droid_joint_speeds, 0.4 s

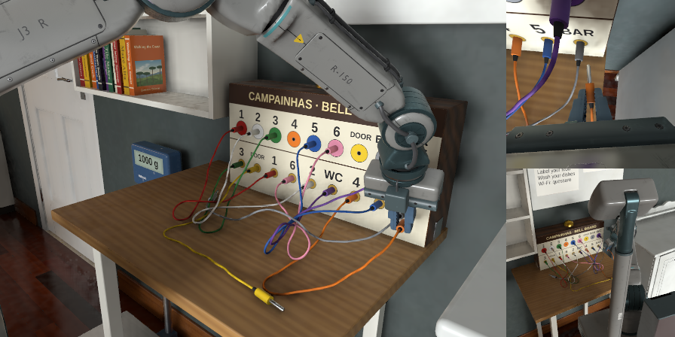R joints 20 58 -3 68 32 39 -64, 756 -200 80, 41 16 -90, 35 -94 0, 12. Torso joints 575. Camera 160 -542 394, 58 75 -32, 79 -61 1

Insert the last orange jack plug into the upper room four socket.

[-0.15, -0.34, -0.21, -0.01, -0.05, 0.31, 0.30, 1.00, -0.001]
